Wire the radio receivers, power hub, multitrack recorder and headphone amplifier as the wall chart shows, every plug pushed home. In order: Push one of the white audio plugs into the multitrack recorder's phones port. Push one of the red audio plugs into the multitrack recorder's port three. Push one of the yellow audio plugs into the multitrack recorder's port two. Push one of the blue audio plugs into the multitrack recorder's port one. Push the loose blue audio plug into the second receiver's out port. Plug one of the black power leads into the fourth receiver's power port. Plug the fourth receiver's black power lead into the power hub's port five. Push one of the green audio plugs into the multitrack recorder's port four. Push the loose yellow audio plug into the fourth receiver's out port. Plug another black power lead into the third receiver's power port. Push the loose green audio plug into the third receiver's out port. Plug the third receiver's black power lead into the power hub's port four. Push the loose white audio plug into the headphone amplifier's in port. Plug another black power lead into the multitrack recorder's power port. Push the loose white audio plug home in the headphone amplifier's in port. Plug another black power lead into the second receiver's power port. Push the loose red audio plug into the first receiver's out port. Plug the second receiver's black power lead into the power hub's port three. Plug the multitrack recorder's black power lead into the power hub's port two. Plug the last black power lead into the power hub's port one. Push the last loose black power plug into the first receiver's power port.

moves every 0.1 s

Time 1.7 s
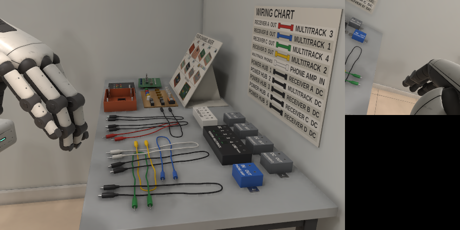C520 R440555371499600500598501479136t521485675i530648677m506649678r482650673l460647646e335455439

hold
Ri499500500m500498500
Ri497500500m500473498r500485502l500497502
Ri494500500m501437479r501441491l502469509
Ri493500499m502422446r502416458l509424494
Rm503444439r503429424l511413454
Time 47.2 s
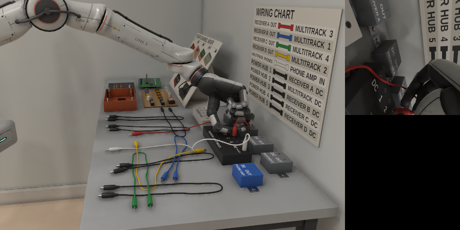C520 R543600469512570430599499516003t526548654i525585656m509561603r486559589l469556584e415511468

Rr500500503
R500496498t499501500i500499500r500499502
R501495498i500499500r500499502
R501495498
R500496498
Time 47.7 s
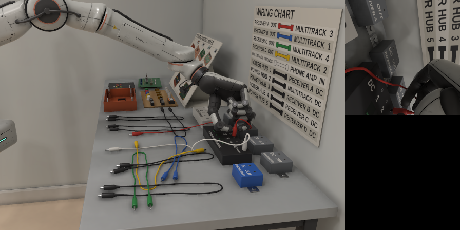C520 R544599469512570430599500516004t524548655i525586657m509561605r486558593l470556585e415511467

hold
hold
Rt500502500i500497500
Rt500504500i501495500
Rt500504500
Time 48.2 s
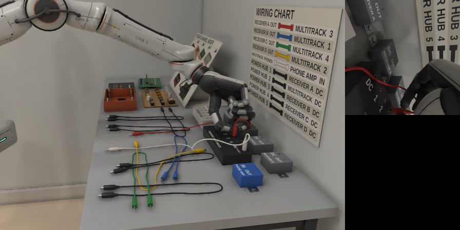C520 R544598468512570430599500516000t524551655i526582657m509561605r486557593l470556585e415511467

Rt500504500i501495500
Rt500499500i500499500
Rt501510495i501489494m500500498r500500498l500500498
Rt503522488i504479487m500499495r500500496l500500496
Rt504530482i506472481r500500496l501500496
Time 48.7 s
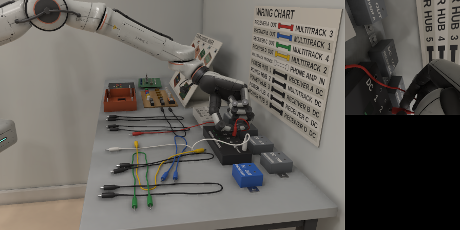C520 R544598468512570430599500516000t524553654i526578656m509561602r486557591l470556582e415511467

Ri506474483m500500495r500500496l501501496
Rm500500495r500500496l501501496
Rt504528484i505475484r500501496
Rt504524487i505478487m500500496r500501496l501501497
Rt503520489i504482489m500500496r500501496l500501497
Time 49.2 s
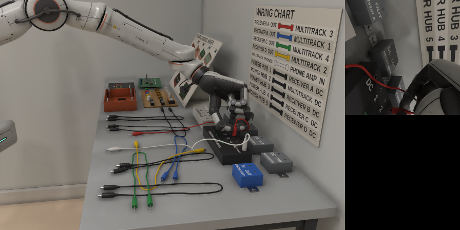C520 R544598468512570430599500516000t524553655i526578656m510561595r486558585l470557577e415511467

Rt502516492i503485492m500500496r500501496l500501497
Rt502515493i503487493m500500496r499501496l500501497
Rm500501496r499501497l500501497
R497501499
R496503500t502516492i501485492m500502498r500502498l500501499
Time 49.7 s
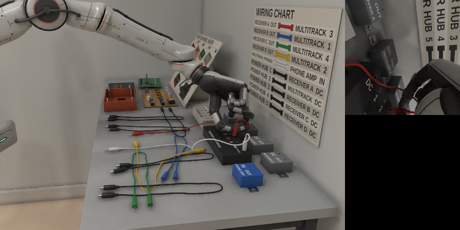C520 R544598468512570430599499516000t524553655i528578656m510562589r486559580l469559572e415510467

R496506500t503518491i502483491m500502499
R496508499t503521489i503481489r500502499
R495510498t504524487i505478487
R494512497t505526485i506475484
R495513498t506529483i506473482
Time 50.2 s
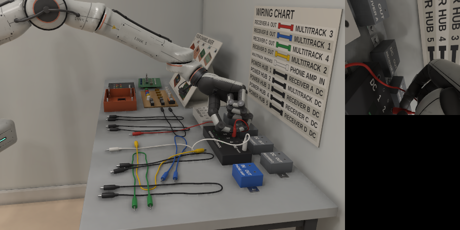C520 R543600469513570430599498516000t523554654i526579657m510564589r486561579l469559572e414510467

R496514499t506529482i506472481
R496510498
R495510498
hold
R496509498
R498504498
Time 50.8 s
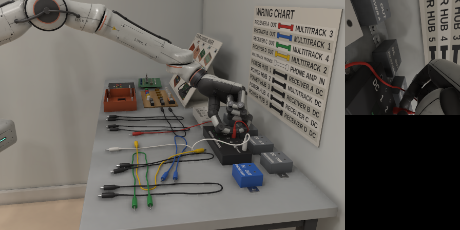C520 R543600469513570430599498516000t523554654i526579657m510564589r486561579l469559572e415511467

R500499498
R500496498
R500494499
R500494499
Rt505528483i506473482
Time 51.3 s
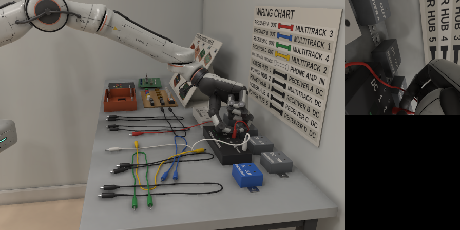C520 R543600468512570430599500516000t524554655i526578657m510564589r486561579l469559572e415511467

Rt504525486i505476485m500501499l500500499
Rt504526485i505475484
Rt505529482i506473481m499500500
R499496499t505531481i506472480l501500501
R497502499
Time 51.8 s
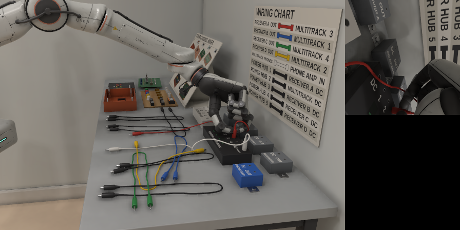C520 R543600468512570430599499516000t524553655i526578657m509564588r486561579l468559572e415511467

R496507499m500500501
R496508499
hold
R497505499t504523487i504479486m500499504r500499502l501499502
R498503499t502507495i501494495m500497510r500498505l502496505
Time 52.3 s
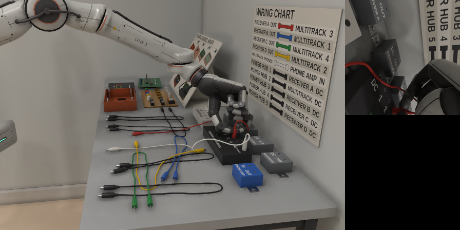C520 R543600468512570430599499516000t523553655i526578657m509563591r486561580l469559573e415511467

Rt501496499i499505499m500499510r500497511l502496512
R498501499t501495500i498507500m500499507r500498507l501498510
R497497500t501495501i498507501m500500503l500500507
R497491502t501496501i499505501m500500503r500500503
R495480506t500499500i500501500m500500503
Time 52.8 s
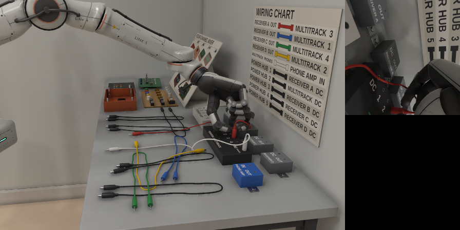C520 R543598469512570430599499516005t525547655i525587657m509562601r486558590l470556584e414510468

R492469508502502499500i500499500m500500503r500500503
R487461505508509495500m500500503r500499502
R483457500514515492500m500500503r500499502
R479461493517518490500
R476467488518520490500
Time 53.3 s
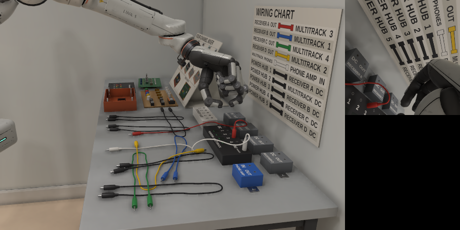C520 R535579470509582444599485492004t524548654i525586657m509561605r486557593l470556585e407495466

R474476484519521490500
R472482483519520490500
R470490482518520491500
R469496482517520491500
R471505483517520491500
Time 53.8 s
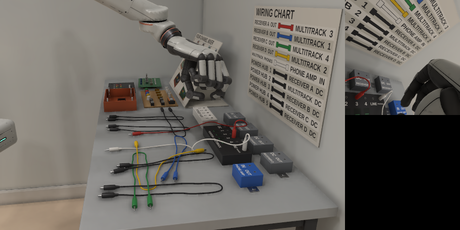C520 R520573463511595472584476451004t524548654i525586657m509561605r486557593l470556585e394479458

R472513484518520490500
R474520485518520490500
R478524487517520491500
R480529488518520491500
R482532489518519491500
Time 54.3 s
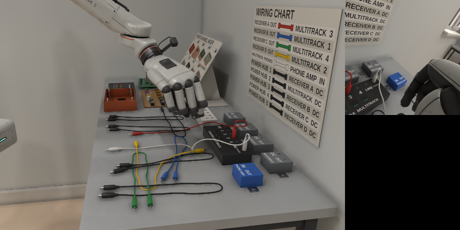C520 R508586458525597499554485417004t524548654i525586657m509561605r486557593l470556585e388473454

R485535491517518491500
R490536493515517491500
R497533496512514493500
R503525499508509496500
R504516500504504498500
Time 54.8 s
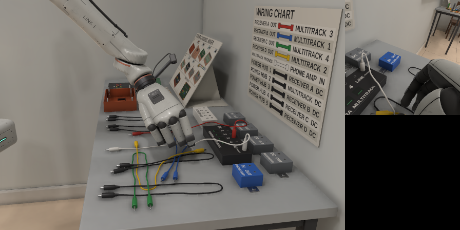C520 R507603457539591513531500405004t524548654i525586657m509561605r486557593l470556585e393477454

R503508500
R501502500
hold
hold
hold
R501499500500498500500
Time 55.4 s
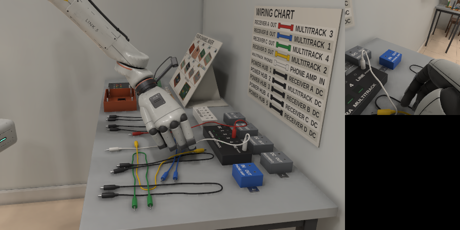C520 R508605457540591513531500405004t524548654i525586657m509561605r486557593l470556585e395478455

R504499500500494500500
R507499500500488500500
R509499500500482500500
R511502500500481500500
R512506501500483500500
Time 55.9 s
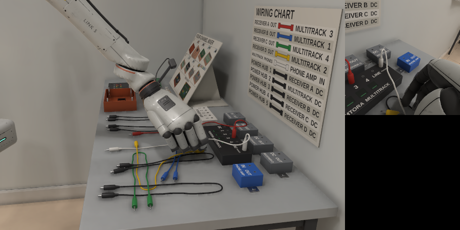C520 R512606458535591522553500415004t524548654i525586657m509561605r486557593l470556585e395478451

R509511501500490499500
R505513501
R502510502
R501506501t500502500i500497500
R500502500500500500500t500504500i501495500
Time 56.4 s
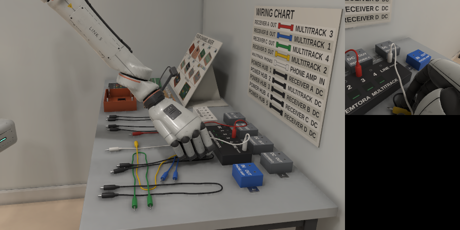C520 R516612459533591525560500420003t524549654i525584657m509561605r486557593l470556585e399481450

Rt500504500i501494499
Rt500504500i501494499
Rt500498500i500499499
Rt500501499i500497499m500501499r500500499l500500499
Rt500503498i500496498m500500495r500500496l501500496
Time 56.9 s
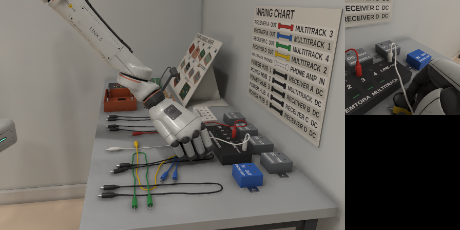C520 R516612459533591525561500420000t524551654i526580656m509562605r486557593l470556584e400481450

R499497499
R499494499m500500495r500500496l501501496
R499489499m500500495r500500496l501501496
R499487500r500500496
R499491500m500500496r500501496l500501497
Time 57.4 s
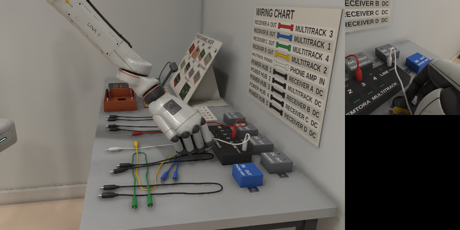C520 R516608459533591525560500420000t524551654i526579656m509562597r486557587l470557578e398479450

Rm500500496r499501496l500501497
hold
Rm500501497r499502498l500501498
R499499500
R499499505500504500500
R499500510501508499500r500502499
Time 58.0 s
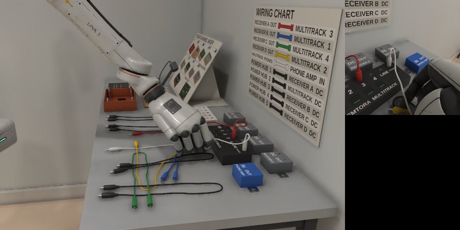C520 R516608460533591524559500419000t524551654i526579656m509563592r486559582l469558575e398480451

R499504512500509499500
R499507511500508500500
R500507506500505500500
R499506501
Rt500501500i500499500
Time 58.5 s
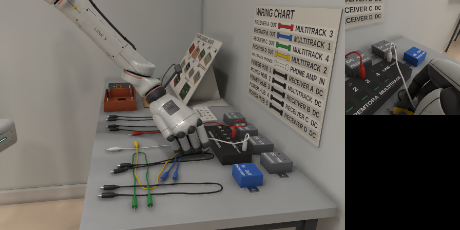C520 R516611464536591520549500413000t524551654i526579656m509563592r486560582l469558574e400483455

Rt500499500i500501500
Rt500498500
R499499500t500498500i500502500
Rt500497500i499503500
Rt500495500i499507500m500500502r500499502l500499502
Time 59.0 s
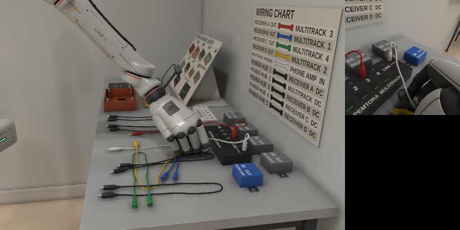C520 R516611465536591520549500413002t524549654i526582657m509563592r486560582l469558574e400483455

Rt500497501m500499507r500500504l500500504
Rm500500509r500497508l500500505
Rt501500500m499500509r500498507l500500504
Rt501500500m499500503r500500504
Rm499500504r500500503l500500502
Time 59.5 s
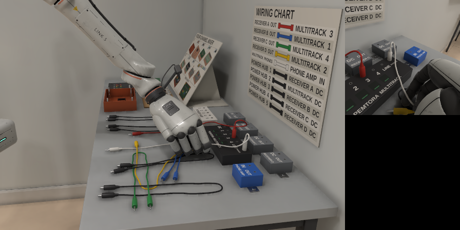C520 R516611465536591520549500413008t524546654i525588657m509562602r486558590l469558580e400483455

R499498499m500500504r500500503l500500502
R499495499
R499490499r500499502l501499501
R497482498500497500500l501499501
R494478495500495500500t500503500i500497500l501498503
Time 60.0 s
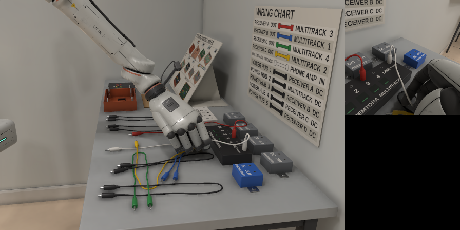C520 R516607464536591521551500414008t524546655i525588657m509562605r486557594l469557582e398481454

R487485490500494500500t500502499i500498499m500500499r500500499l501498502
R483496488501495500500t500502500i500498500m500500501r499500500
R485502490501497500500t500501499i500498499m500500499r500500499
R491502494t500503499i500496499m500500496r500501497l500501497
R495501497t500499500i500499500m500501500r500500501l501500500
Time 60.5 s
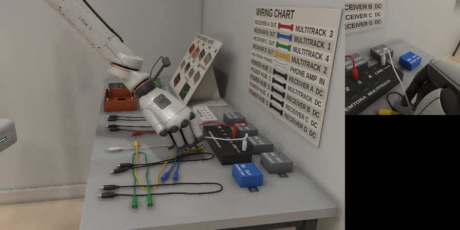C520 R509605460534591524557500418003t525549654i525585656m509562604r486557593l470555584e393475450

Rt500501500i500498499m500500499r500500499l500500499
Rt500499501i500501501m500500503r500500502l500500502
Rl500500501
hold
hold
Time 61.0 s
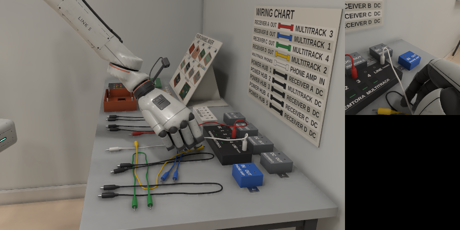C520 R509605460534591524557500418003t525549654i525586657m509561605r486557594l469555585e393475450

R499495499t500497500i500502499
R499490499t500492500i499508499
R499487499t500491500i499508499
R499486500i499506500
R500487501
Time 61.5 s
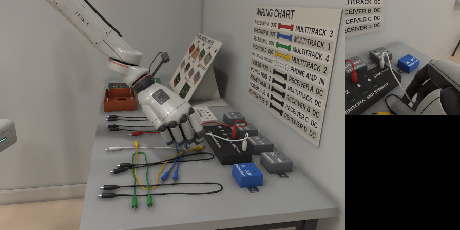C520 R509601460534591524557500417015t524541654i525593656m509562605r486557594l470555585e390473450

R501487503t500508500i500497500
R499491506i500495500
R496496510t500506500
R496504512i501495500
R497509512i501495500
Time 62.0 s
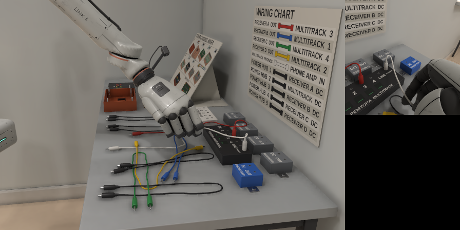C520 R508598464534591524557500417007t524547655i525589656m509562605r486557594l470555585e389473451

R498507507
Rt500498500i500499500
Rt500501499i500497499m500500498r500500498l501500498
Rt500501500i500499500m500500501r500500501l501500500
Rt500499500i499500500m500500501r500500501
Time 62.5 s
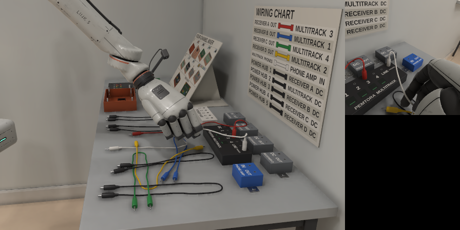C520 R508600466534591524557500418005t524547654i525585656m509561605r486557593l470555584e390474452

R499499498t499495503i499505502r500500501l500500501
R500498495t497487506i497513505
R500498493t497483507i497518506
R501498492
R501498490
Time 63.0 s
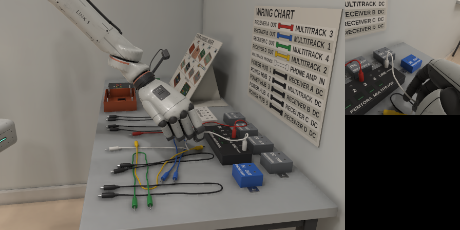C520 R509599463534591524557500418032t521529662i522604663m509562606r486557594l470555585e390473451

R501497489
R501497489
R501497489
R501497489
R501497490
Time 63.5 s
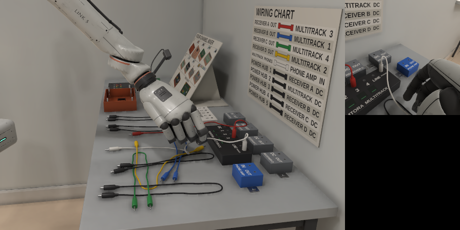C520 R510599458534591524557500418033t521528662i522605663m509562606r486557594l470555585e390473449

R501497491
R501498492
R500498495
hold
hold
hold
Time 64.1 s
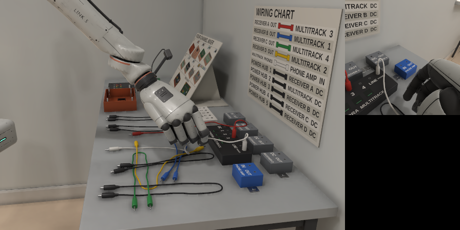C520 R511598455534591524557500418033t521528662i522605663m509562606r486557594l470555585e390473447

R499497499t501502496i501498495
R499494500t503509493i502492494
R500492505t503512494i502489495
R501493512499499500500i502489498
R502496516497496498500i501491499
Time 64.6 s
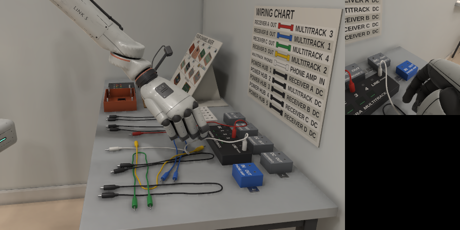C520 R511596457534591524557500418019t524538655i524596657m509562606r486557594l470555585e389472448

R502501517495492496500t500502499
R501508514495490496500t500503500i500495500
R500514510495490496500t500508500i501496500
R499516505497494497500t500499499i501498499m500500499r500500499l500500499
R499516502500498498500t500499500i500498500m500501500r499500500l501500500
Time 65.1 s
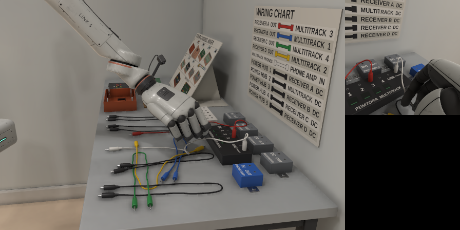C520 R512601464536591520568489428007t524546655i526586657m509561605r486557594l470555584e392475451

R499511500t500502500
R498507499l500500501
Rt500502499
R499499499t500502498i501496498m500500498r501500498l500500498
Rt500500499i500499500m499500500r501500500l501500500
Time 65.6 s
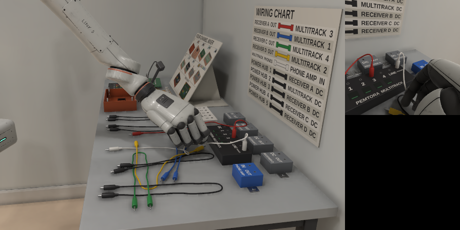C520 R512605465537590521568489428005t524547654i526584656m509562604r486557593l469555584e394477452

Rt500502500i500497499m500500498r500500498l501500498
Rt500503500i500498499m500500495r500500496l501501496
R500499499t500501501i500501500m500500501r500500501l500500501
R503500497
R506502496m500500503r500500503l500500503
R506508497500501500500m500500501
